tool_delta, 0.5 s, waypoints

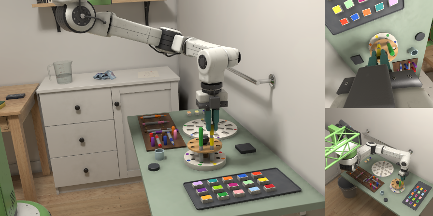R 145 422 1044, 0 100 0, -100 0 -10, 13. Base. Camera 1334, -2 32 95, 100 5 0

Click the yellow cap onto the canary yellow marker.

R501501519500500500488 B500500500
